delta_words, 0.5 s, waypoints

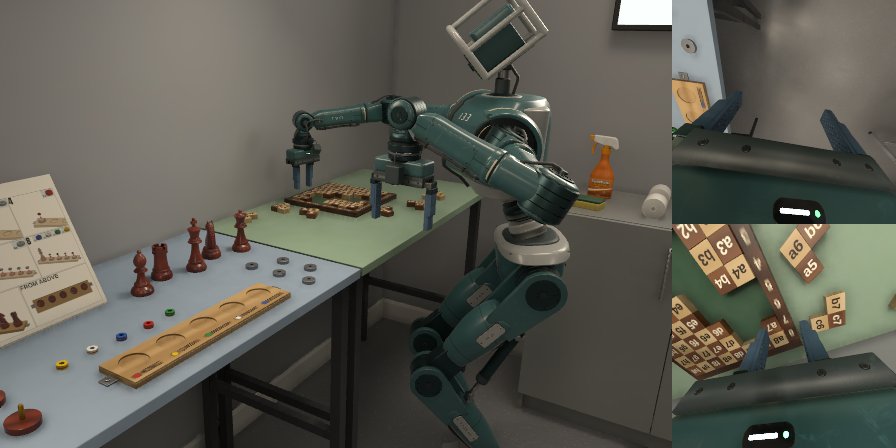R -101 494 1937, 0 100 1, -68 1 -73, 43. L 137 360 1153, 0 100 -1, 80 0 -60, 110. Base. Camera 1373, 1 31 95, 100 -2 0

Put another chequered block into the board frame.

R right 0 tipaway 0 L right 0 B527529545
